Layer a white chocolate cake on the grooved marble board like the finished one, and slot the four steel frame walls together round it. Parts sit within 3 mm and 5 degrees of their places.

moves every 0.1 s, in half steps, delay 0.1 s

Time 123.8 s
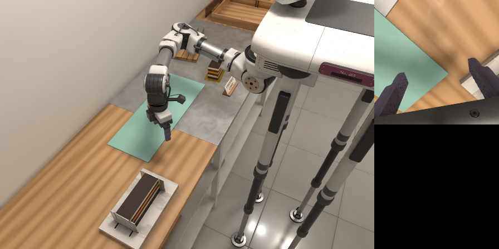C548 R470711441500600500541500409083e495662531

R525494641501552498493
R525494641500552500500
R525494641500552500493
R525494641501552498500
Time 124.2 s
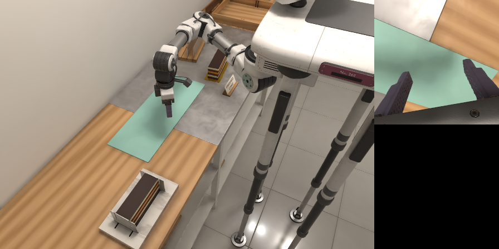C548 R475710470500600499506499400069e520663551

R523494640501552498493
R523494640501552498500e642478543
R523494640500552500493e640472529
R523496640503552499500
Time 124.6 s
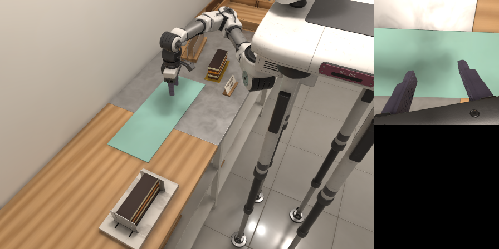C548 R480708498500600499470499405055e548661561

R524502638503552499493
R523504640503552499500
R523504640500552500493
R523502640500552500500
